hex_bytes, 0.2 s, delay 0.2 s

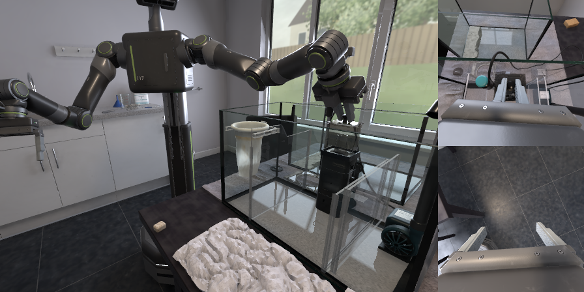R -611 213 579, 9 93 -35, -95 -2 -30, 110. L 354 111 584, 52 79 33, 54 0 -84, 17. Camera 1177, -1 31 95, 100 3 0

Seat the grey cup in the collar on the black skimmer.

800800800800800800000800800800800800800BAD
